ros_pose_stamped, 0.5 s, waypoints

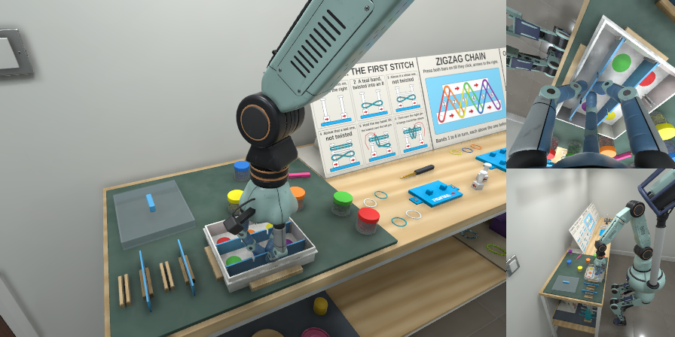R 300 158 43, -4 2 -100, 100 -1 -4, 9, tips 0 -14 146, 9 7 146, -9 7 146. Base. Camera -40 334 440, 79 -35 -51, -41 -91 0
pose: {position: {x: 0.3001, y: 0.1575, z: 0.0425}, orientation: {x: -0.710, y: -0.704, z: 0.006, w: 0.021}}
gripper: {position: 0.0089}
thumb: {thumb_x: 0.0000, thumb_y: -0.0140, thumb_z: 0.1462}
index: {index_x: 0.0093, index_y: 0.0068, index_z: 0.1456}
middle: {middle_x: -0.0095, middle_y: 0.0070, middle_z: 0.1460}
base: {forward: 0.0000, left: 0.0000, turn_left: 0.000}

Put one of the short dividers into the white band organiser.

pose: {position: {x: 0.3008, y: 0.1600, z: 0.0636}, orientation: {x: -0.700, y: -0.714, z: 0.006, w: 0.021}}
gripper: {position: 0.0108}
thumb: {thumb_x: 0.0000, thumb_y: -0.0145, thumb_z: 0.1461}
index: {index_x: 0.0117, index_y: 0.0069, index_z: 0.1465}
middle: {middle_x: -0.0118, middle_y: 0.0070, middle_z: 0.1462}
base: {forward: -0.0001, left: 0.0001, turn_left: 0.000}
